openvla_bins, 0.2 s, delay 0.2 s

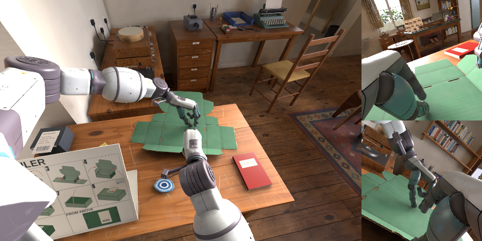R 40 103 697, 3 24 97, 7 -97 24, 38, tips 21 15 154, 22 91 155, 9 54 92. L 61 16 835, 31 84 44, -95 23 22, 0, tips 21 -46 153, 24 -71 155, 8 -55 93. Base. Head 29 48. Camera 1441, 0 -67 -75

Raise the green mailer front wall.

128 128 128 128 128 128 23 129 130 128 128 128 128 128 128 128 128 128 128 128 128 128 49 128 128 128 128 128 128 128 128 128 128 128 128 128 128
